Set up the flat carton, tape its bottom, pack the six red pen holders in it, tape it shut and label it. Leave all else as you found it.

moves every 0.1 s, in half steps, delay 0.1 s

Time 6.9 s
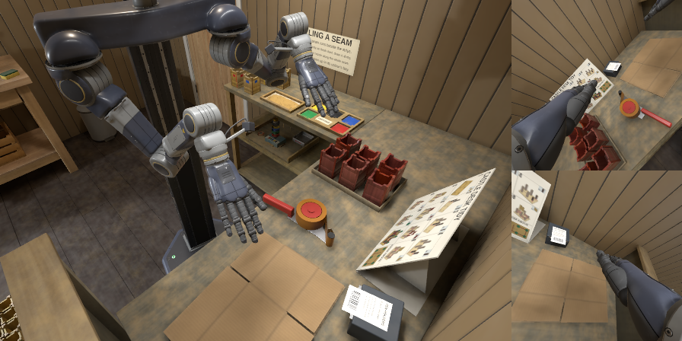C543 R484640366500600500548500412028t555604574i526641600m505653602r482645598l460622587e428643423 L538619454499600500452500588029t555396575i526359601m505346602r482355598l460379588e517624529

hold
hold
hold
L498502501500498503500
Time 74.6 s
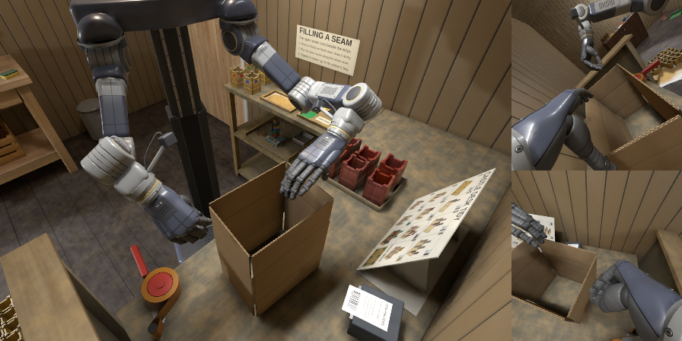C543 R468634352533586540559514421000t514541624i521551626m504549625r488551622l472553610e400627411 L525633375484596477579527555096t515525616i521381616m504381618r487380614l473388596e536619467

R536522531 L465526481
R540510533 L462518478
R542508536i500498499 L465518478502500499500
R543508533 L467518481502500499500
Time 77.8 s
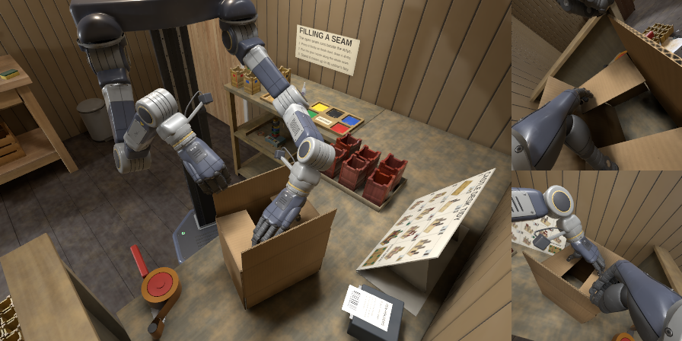C543 R476630386526595518559500419000t514541624i521551625m504550625r488551622l472553610e402640424 L509660362505600492581501559096t517526616i521381616m504380617r487380614l473384593e525618455

R526536548 Lm502501501l496497496
R521530527
R514516512
Ll496497496
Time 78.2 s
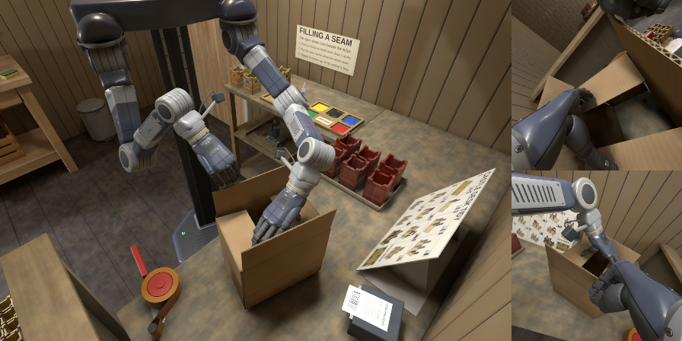C543 R482637395525595518559500419000t514541624i521551625m504550625r488551622l472553610e402643429 L509661362505600492581501559096t517525615i521381616m505380617r487380614l472383593e525618455

Lm501502501
R497500500
Lt501501500l495496495
Ri500497499 Ll495496495
Lm501502502l495495494
R499500498 Lt501500501m501502502
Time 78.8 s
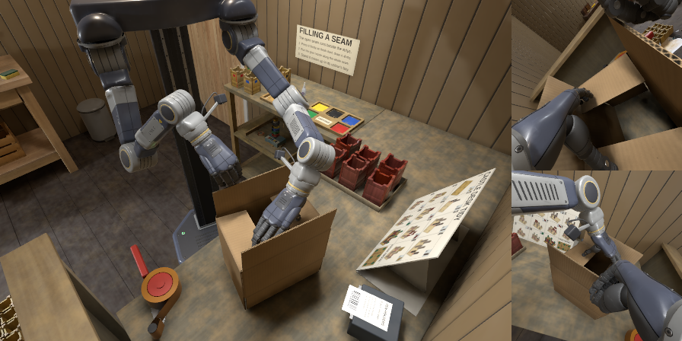C543 R482637395525595518559500419000t514541624i521551625m504550625r488551622l472553610e402644429 L509661362505600492581501559096t516526615i521381616m504380617r487380614l472383592e525618455

Lt501500501l495495494
hold
Lt501500500m501503501l495496494
Lt500499500
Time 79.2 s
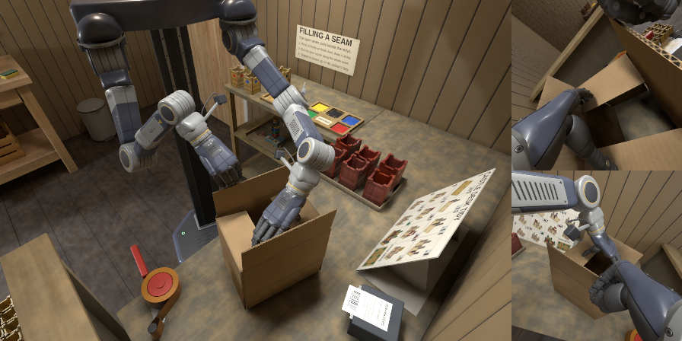C543 R482637395525595518559500419000t514541624i521550625m504550625r488551622l472553610e402643429 L509661362505600492581500559096t516526616i521381616m504380618r487380614l472381591e525618455

R500500497 Ll495496495
R508500490499500498500
R515500480498500497500 Lm501502500
R521504471497500495500
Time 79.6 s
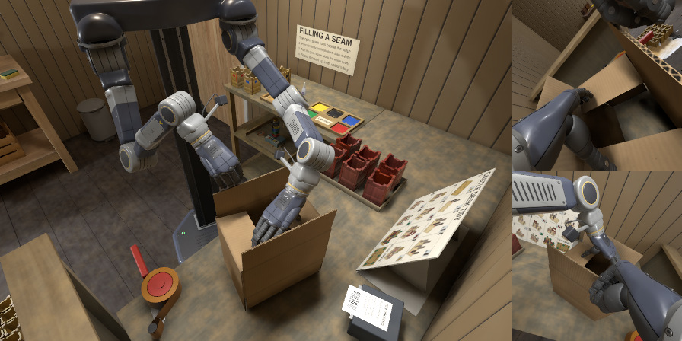C543 R483637392526595518559499419000t514541624i521550625m504550625r488550621l472553610e403643428 L509661362505600492581500559096t514525616i521381616m504381618r487380614l470380590e525618455

R525508463497500495500 Lt502500500l497497496
R529514461495498493500
R529522461494498492500 Lt503500500l501501501
R525532463496500491500 L501502504l503503503
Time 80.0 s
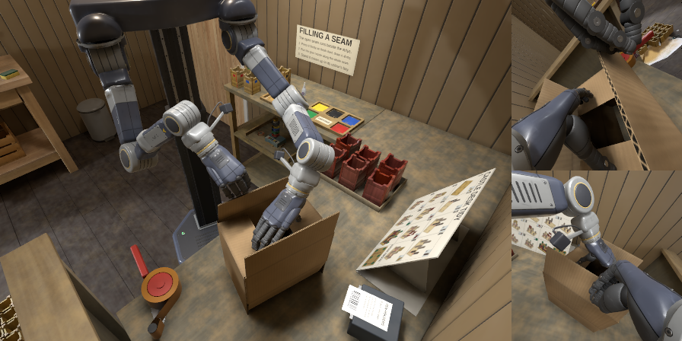C543 R489640384530594514559493420000t514541624i521550625m504549625r488548621l472553610e404642427 L509661362505600493581500559096t514526615i521381616m504382617r487380614l468380589e525617455

R519538467497500492500 Lt503499500m501500501l503503503
R509540471495500493500 Lm501500500l502502502
R503538476495500493500 Lm501500500
R497532482498500494500 Lm501500500
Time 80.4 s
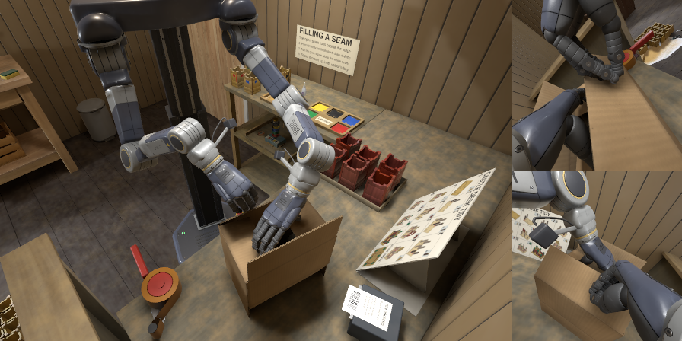C543 R492645378535593511559487420000t514541624i521550625m504549625r488547620l472553610e403643428 L509661363505600492581500559096t515525615i521381616m504381617r487380614l471384593e525618455

R496524488499500496500
R495516493
Lt502500500
hold
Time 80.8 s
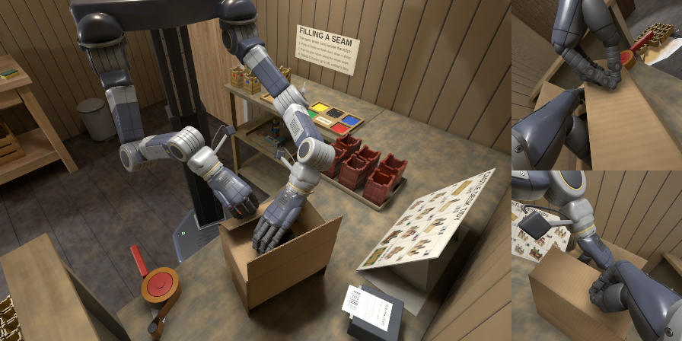C543 R493648376538592509558484420000t514541624i521550625m504549625r489546619l473552609e402644430 L509661363505600492581500559096t515525615i521381616m504381617r487380614l471384593e525617455

Lt502501500m501500501
R493512497 L498494501t501494505i500510506m500508506r500508505l501508507
R491518494502500499500 L498476504t500489507i500513508m500512507r500511507l501512509
R487524492500500497500 L498454504500498500500i500513508m500513507r500511507
R484532491499500496500 L501432504501494502500t501490505i500514505m500514504r500511504l500509506
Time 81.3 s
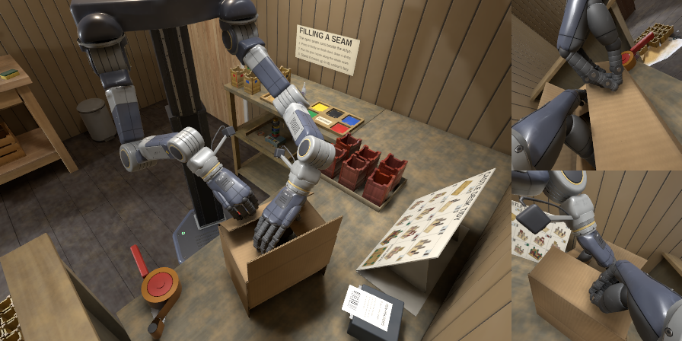C543 R492649375538592509558483420000t514541624i521550625m504549625r489546619l473552609e401645431 L509657363505600493581500559096t515520620i521389622m504388623r487388619l472393600e526616455

R484534491499500496500 L504422502501488504500t501488503i500513502m500512501r500512502l500509505e519474499
R487532495500500497500 L507426503501478509500t501488502i500510501m500511500r500511501e521480505
R489528498 L510438503499468513500i500512500m500512500r500512500l500508504e520494511
R492522499 L512446499499462516500t500494501i500511500m500513501r500512500l500508503
